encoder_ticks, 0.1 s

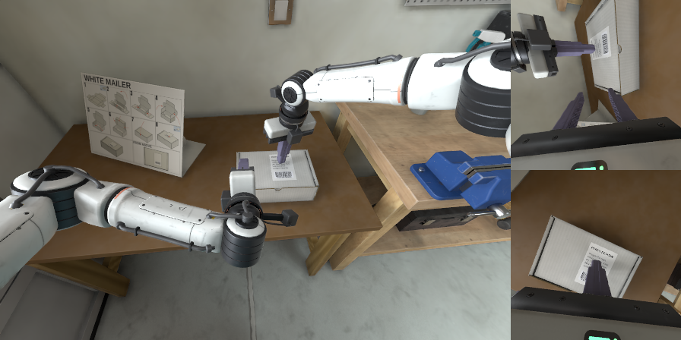R joints 99 11 -122 63 109 -60 28, 605 -88 108, 14 4 -99, 32 -95 1, 0. L joints 66 16 -100 118 2 -103 12, 496 26 160, 88 4 -47, -47 -3 -88, 60. Torso joints 389. Base. Head 0 49. Camera 148 -1 575, 66 0 -75, -1 -100 0
3173,2173,656,2763,3283,1362,2370,0,2803,2235,908,3392,2067,873,2183,60,389,0,0,2048,2043,2604

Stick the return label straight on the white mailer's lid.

3171,2177,639,2785,3282,1383,2384,0,2815,2291,909,3442,2070,874,2179,60,389,0,0,2048,2042,2604
